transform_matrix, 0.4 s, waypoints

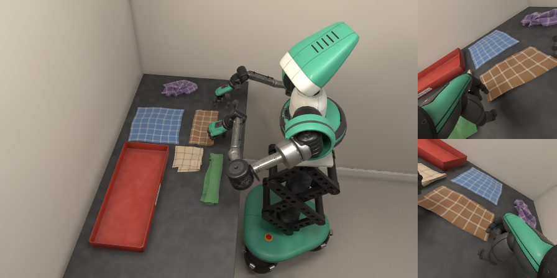R 413 -255 907, -3 19 -98, 100 -1 -3, 25, tips 15 19 124, 15 75 125, 7 44 74, -10 40 66, -21 39 59. L 414 -36 909, -4 -17 -98, -100 0 4, 26, tips 15 -19 124, 15 -75 126, 6 -44 74, -10 -40 66, -22 -39 60. Base. Camera 299 1194 2229, 8 -67 -74, -99 -12 0
right matrix: 0.011 1.000 -0.029 0.413 0.983 -0.005 0.185 -0.255 0.185 -0.031 -0.982 0.907; gripper: 0.025; thumb: 0.015 0.019 0.124; index: 0.015 0.075 0.125; middle: 0.007 0.044 0.074; ring: -0.010 0.040 0.066; little: -0.021 0.039 0.059
left matrix: 0.005 -0.999 -0.038 0.414 -0.985 0.002 -0.171 -0.036 0.171 0.038 -0.985 0.909; gripper: 0.026; thumb: 0.015 -0.019 0.124; index: 0.015 -0.075 0.126; middle: 0.006 -0.044 0.074; ring: -0.010 -0.040 0.066; little: -0.022 -0.039 0.060
base: 0.000 0.000 0.000

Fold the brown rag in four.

right matrix: -0.394 0.919 0.012 0.424 0.915 0.391 0.101 -0.245 0.088 0.051 -0.995 0.914; gripper: 0.026; index: 0.015 0.076 0.125; ring: -0.010 0.040 0.065
left matrix: -0.417 -0.908 -0.047 0.450 -0.901 0.419 -0.114 -0.048 0.123 -0.005 -0.992 0.915; thumb: 0.015 -0.017 0.124; index: 0.015 -0.076 0.126; ring: -0.010 -0.039 0.066; little: -0.021 -0.039 0.059
